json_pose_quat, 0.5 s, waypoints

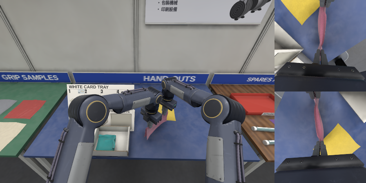R 625 -171 910, 0 1 -100, 71 70 1, 2. L 528 -73 910, 0 0 -100, -71 -70 0, 3. Base. Camera 61 -1 1512, 79 0 -61, 0 -100 0
{"right": {"position": [0.625, -0.171, 0.910], "rotation": [0.001, 0.388, 0.922, 0.003], "gripper": 0.002}, "left": {"position": [0.528, -0.073, 0.910], "rotation": [0.001, -0.922, 0.388, -0.002], "gripper": 0.003}, "base": [0.000, 0.000, 0.000]}

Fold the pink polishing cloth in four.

{"right": {"position": [0.610, -0.186, 0.896], "rotation": [0.019, 0.388, 0.920, 0.049], "gripper": 0.000}, "left": {"position": [0.513, -0.087, 0.895], "rotation": [0.049, -0.920, 0.387, -0.022], "gripper": 0.000}}
